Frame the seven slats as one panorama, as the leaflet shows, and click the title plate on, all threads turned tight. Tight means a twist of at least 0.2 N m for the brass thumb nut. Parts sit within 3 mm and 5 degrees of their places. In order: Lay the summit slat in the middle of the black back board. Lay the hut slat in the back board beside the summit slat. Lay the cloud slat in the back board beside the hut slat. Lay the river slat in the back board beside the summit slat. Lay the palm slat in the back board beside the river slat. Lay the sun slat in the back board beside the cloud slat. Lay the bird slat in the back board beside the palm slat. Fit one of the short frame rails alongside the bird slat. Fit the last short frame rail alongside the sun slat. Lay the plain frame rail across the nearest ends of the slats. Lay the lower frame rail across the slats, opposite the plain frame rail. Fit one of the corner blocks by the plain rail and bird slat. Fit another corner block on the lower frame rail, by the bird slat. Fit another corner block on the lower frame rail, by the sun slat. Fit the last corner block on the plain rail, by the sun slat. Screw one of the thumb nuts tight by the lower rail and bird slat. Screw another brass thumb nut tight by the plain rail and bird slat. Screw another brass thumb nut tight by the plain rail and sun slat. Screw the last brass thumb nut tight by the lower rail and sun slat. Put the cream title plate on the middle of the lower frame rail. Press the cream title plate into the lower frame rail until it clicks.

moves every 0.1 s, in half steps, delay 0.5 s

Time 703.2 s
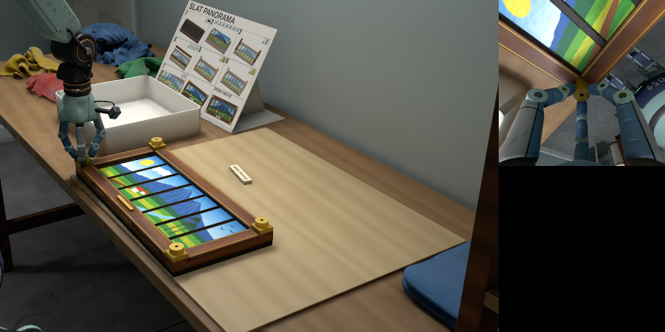C525 R411670630500600501423501436024t500480647i517510647m483510647e376541584

hold
hold
hold
R500500500500530500500
R500500500500560500500
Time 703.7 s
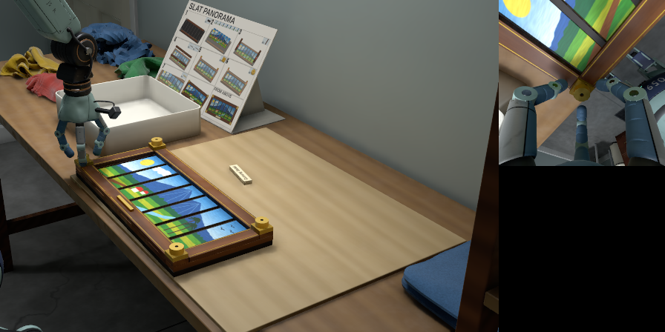C525 R411670630500600501423501436051t500466647i529517647m471517647e376541584

R500500500500572500500
R502502501500568500500
R502506501500542500500
R500508500
R500510500500502500500
R500508500
hold
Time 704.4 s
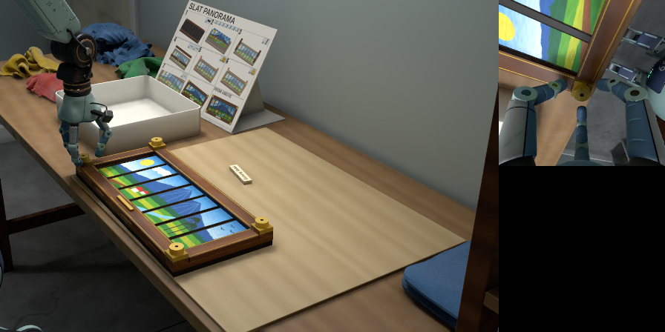C525 R411670630500600501406501467052t500466647i530517647m470517647e376541584

hold
hold
Rt500505500i495497500m505498500
hold
Rt500505500i495497500m505498500
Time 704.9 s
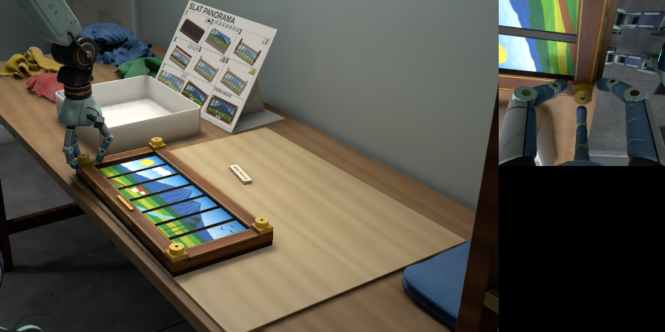C525 R411672630500600501401501485052t500466647i530517647m470517647e377542585

Rt500505500i495497500m505497500
Rt500505500i495497500m505497500
Rt500505500i495497500
Rt500505500i497499500m505497500
Rt500500499i499500499m505497500
R500502500m505497500
